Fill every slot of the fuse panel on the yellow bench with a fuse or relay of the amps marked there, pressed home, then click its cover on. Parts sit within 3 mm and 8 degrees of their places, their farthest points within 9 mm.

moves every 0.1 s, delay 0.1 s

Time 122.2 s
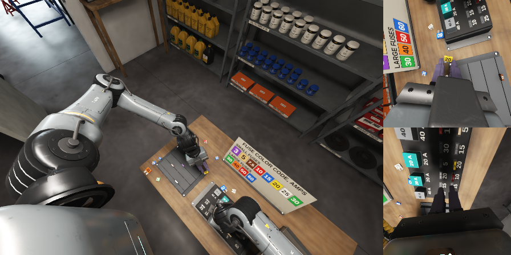C561 R525703255486598515462508408013e582608194 L519703295545578456415521451018e426608343

R495490536522463505500e508490491 L493493484478479507500
R495490536524464504500 L495496490486487505500
R495489535526464502500 L499498495493494503500
R495489535527466500500
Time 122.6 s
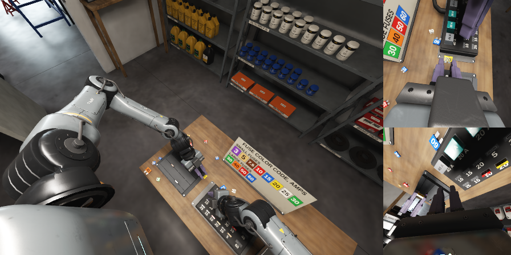C561 R523698271467588534514541410016e584605191 L517701290549571449428500430018e422609342

R496490532527470499500 L500500500
R496491529526474498500
R497493522521481497500
R497496514514488498500
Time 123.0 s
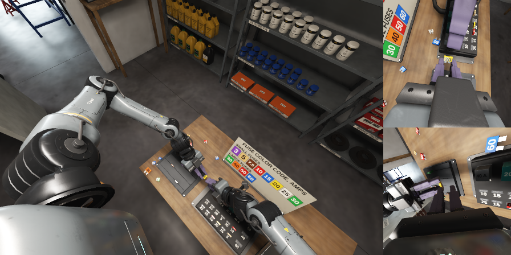C561 R521694284453574549546567442016e584605192 L517701290549571449428500431018e422609342

R499498507507494499500e500499503
Re500499502
R500500500
hold
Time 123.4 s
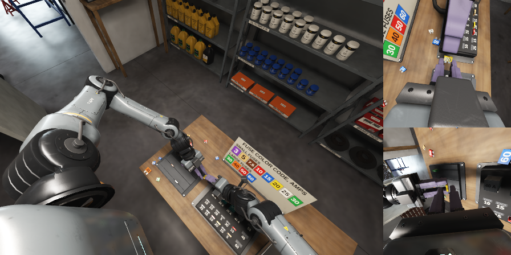C561 R521693285451571550550570449016e584604192 L517700290549571449428500431018e422608342

hold
L500500500500499500500
hold
hold
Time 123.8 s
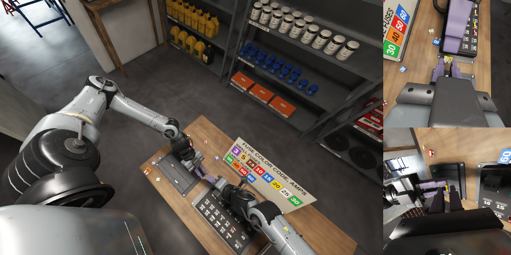C561 R521693285451571551549570449016e584605192 L517701290550571450429500430018e422609342

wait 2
R497503502
R494507505
R493508506
R495507505
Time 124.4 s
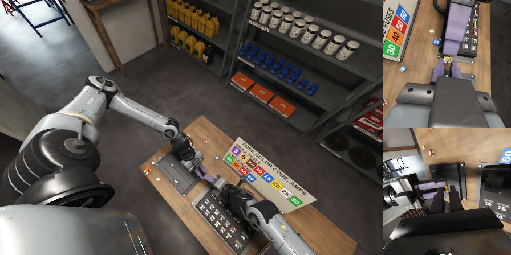C561 R519695287451571550549570449016e582607194 L517701290549571450429500430018e422609342

R497505504
R498503503
R499502501
hold
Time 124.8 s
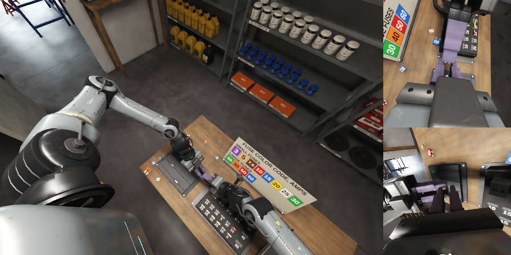C561 R518697288451571551549570449016e581608196 L517701290549571450429500430018e422609342

hold
R500500500500499500483
hold
hold
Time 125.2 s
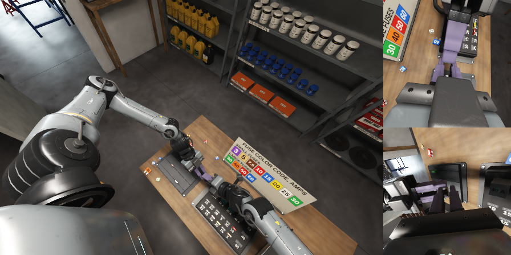C561 R518698288450571550550570449016e581608196 L517701290550571450429500430018e422609342

hold
hold
hold
hold
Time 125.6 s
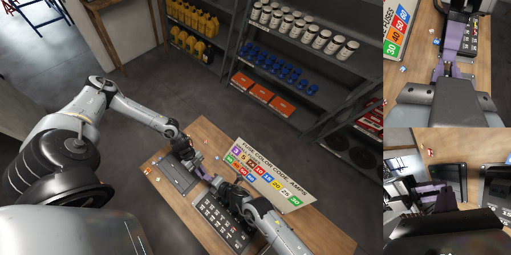C561 R518698288451571550550570449004e581608196 L517701290549571450429500430018e422609342

hold
L500500500500500500513
hold
hold
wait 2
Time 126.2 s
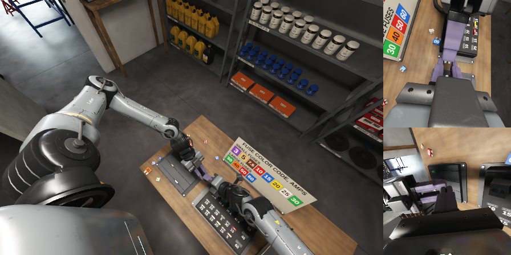C561 R518697288451571550550570449003e581608196 L517701290549571450429500430031e422609342

hold
R503500496498502501500 L495499505500501500500
R509501488494506501500 L488498515501501500500
R513503480486514502500 L488500527507505501500
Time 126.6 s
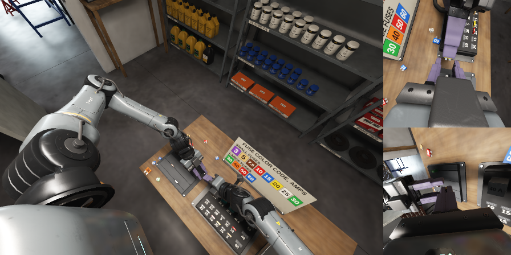C561 R520698286452573549547569444003e582607194 L514700293549571450428501431031e420606342

R513505474476523503500e506493494 L496506537517512502500
R513506471471530503500e503494500 L505511544522517503500
R512506470471534501500e500497502 L509514545523519505500
R511506469472536499500e498500504 L510515544522520506500
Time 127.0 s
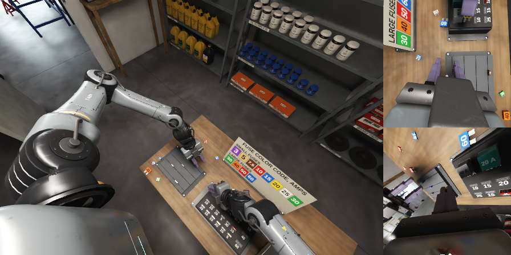C561 R525700273467588535512540409003e584606192 L515704311535586464414515451031e427605344

R511506469474537498500e496502508 L511514543521521507500
R511506469476538496500e495504510 L511513544521521509500
R511505469478539493500e492505513 L511513544520522510500
R510508471481538491500e490507515 L510513543518522510500
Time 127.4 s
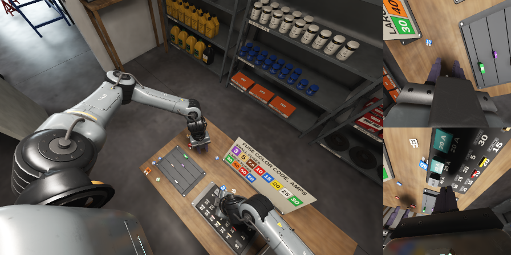C561 R530703259487598514458507410003e582607195 L519710331515598484402513487031e444607345

R509512476485534490500 L510513540515520510500
R506516482489525492500 L507514530512516509500
R502518492495511497500 L504514517507509506500
R500515498 L501512507503504503500
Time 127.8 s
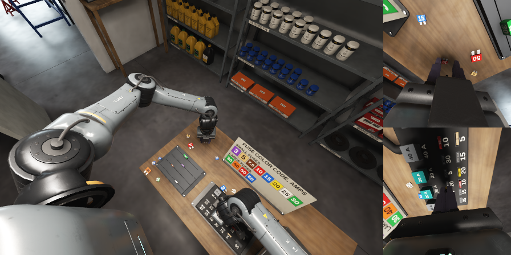C561 R533709252500600500429500430003e577612200 L522716344501600499401501512031e459608343

R500507500500500500500
R500502500
L500500500
hold
hold
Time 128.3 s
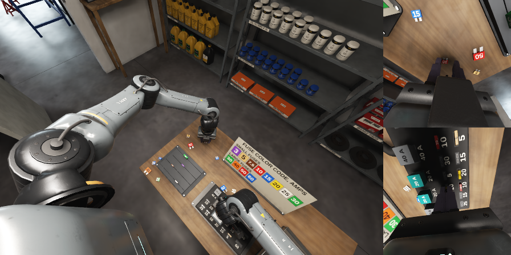C561 R533711252500600500429500430003e576613199 L522718344500600500401500513031e460609343

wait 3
R500501500 L501505500
R500503500 L502509500
R500505500 L503513499
R500506500 L502515499
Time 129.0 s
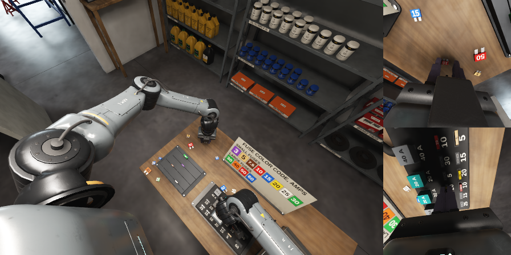C561 R533712252500600500429500430003e576614199 L523720344500600500401500513031e462611341

R501507499 L501512499
R502509498 L500509500
R502512497 L500506501
R502514497 L500505500
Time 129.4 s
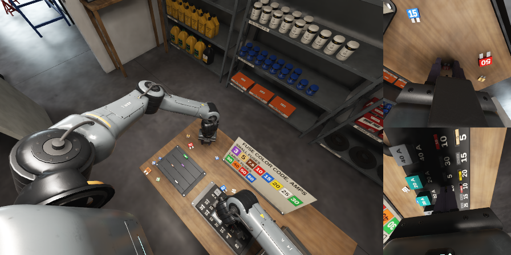C561 R533713252499600500429499430003e576614199 L523726344500600500401500513031e464613339

L500503500
hold
R500512499
R499512500
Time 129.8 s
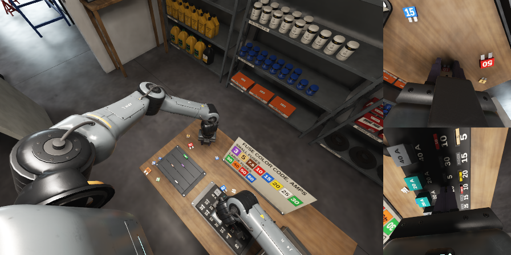C561 R533714252499600500429500430003e576615199 L524727344500600500401500513031e464614339

R499511501
R498510501
R499506501
R500502500 L499499500500499500478
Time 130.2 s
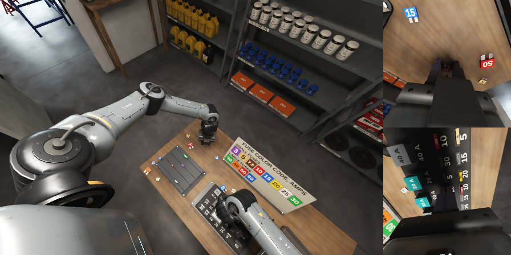C561 R533714252500600499429499430003e575615200 L524727344500600500401500513031e464614339

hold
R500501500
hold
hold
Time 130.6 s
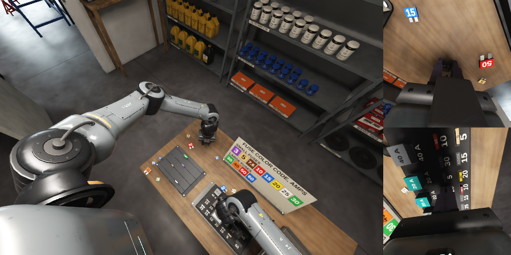C561 R533714252500600500429500430003e575614199 L523726344500600500401500512018e464613339

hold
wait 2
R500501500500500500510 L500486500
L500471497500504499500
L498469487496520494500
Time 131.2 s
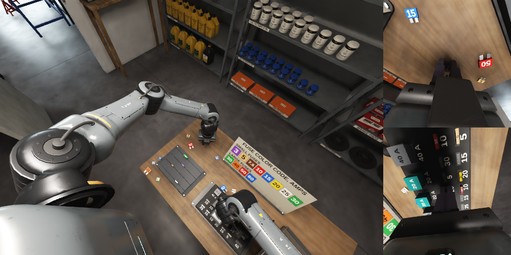C561 R533714252500600500429500430003e575615199 L524722344500600500401500513018e461610342

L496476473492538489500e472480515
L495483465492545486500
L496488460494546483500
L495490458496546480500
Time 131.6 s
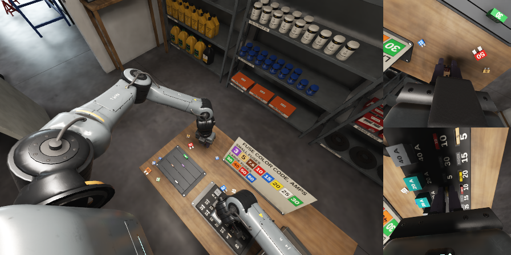C561 R533714252500600500429500430013e575615199 L522712332514598487425519563019e449603347

R500498500 L494490459498545479500
R500487502 L495490460500544477500
R499477504502497501500 L495490460501543475500
R496476512507483505500 L495489460503541472500
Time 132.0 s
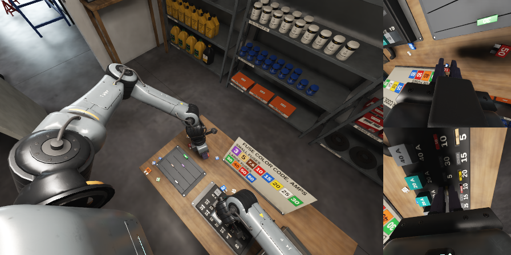C561 R533710252500600500429500430013e577612199 L520707313531590469491535593018e438601348

R493480520513468509500e516483487 L495489460505540471500
R490485526517462509500e514485486 L495489463507536471500
R489488529520462508503e510490487 L495490467507531473500
R489490530522463506500e508493489 L495493475506523479500
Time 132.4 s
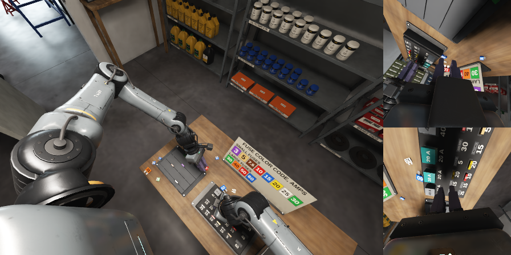C561 R530702262484597517468511406013e583606194 L517702296545577455555516582018e431600347

R490490530524464503500 L498495484504515485500
R490489530526465501500 L500497492502507492500
R490489530527466500500
R491490528527469499500
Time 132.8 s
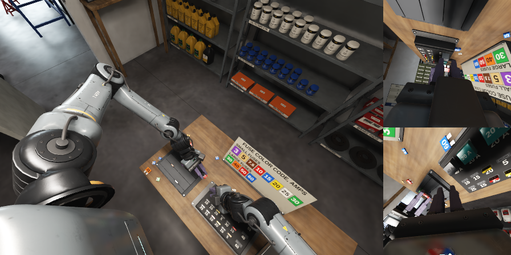C561 R525697275465586537519546413016e584605191 L517700290550571450571500570018e429601347

R492490525526474498500
R493493518520481497500
R496495512514488498500
R498497506508494499500
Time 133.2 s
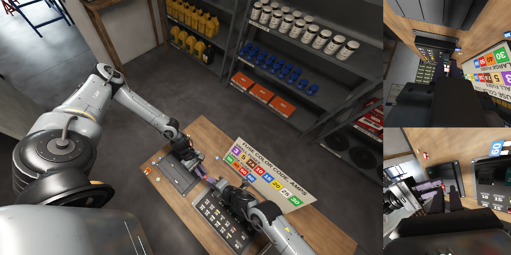C561 R521693285452573549547569445016e584605191 L517700290550571450571500570018e429601347

R500500501
hold
hold
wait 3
R498504502
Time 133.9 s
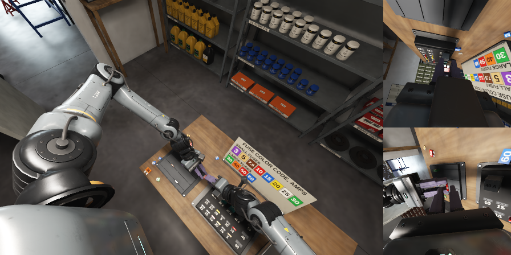C561 R521693285451571551549571450016e584606191 L517700290550571450571500570018e429601347

R495508505499499500500
R493509506e494502511
R495507506
R497505504 L500501500500501500500
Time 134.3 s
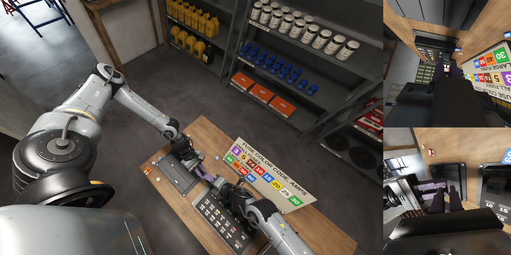C561 R519696287450571550550570449016e582607195 L517700290550571450571500570018e429601347

R497504502
L500500500
hold
R501500500500500500483
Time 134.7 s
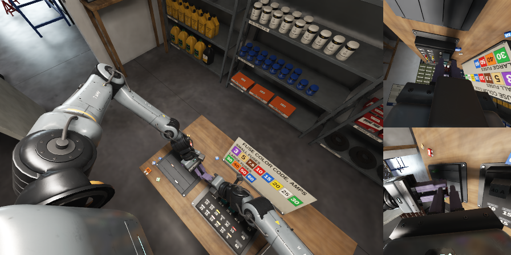C561 R518698288450571550550570449016e581608196 L517701290549571449572500570018e430601347

hold
hold
hold
hold
R500500500
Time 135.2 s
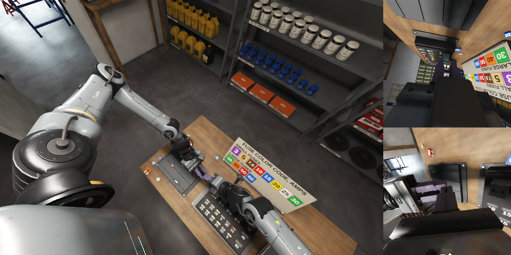C561 R518698288450571550550570449003e581608196 L517701290549571449572500570018e430601347

hold
hold
L500500500500500500513
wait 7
R503501496498502500500 L495499504500499501500
